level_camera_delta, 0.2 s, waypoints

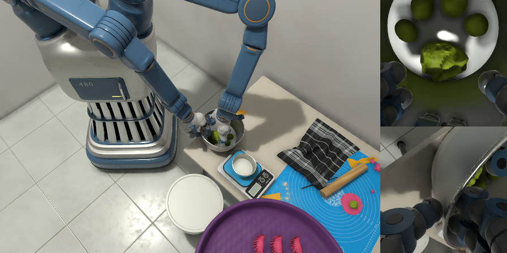R 42 939 495, 46 88 -10, 87 -42 27, 5, tips 0 -12 117, 15 15 118, -15 15 118. L 112 944 508, -11 99 2, 25 5 -97, 66, tips 0 45 116, 15 -44 117, -15 -44 117. Camera 1022, 0 87 49, 100 0 0

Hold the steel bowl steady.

R500500500500500500495t500503499i500493501m500493502 L496525500500500500499t500500500i500500500m500500500
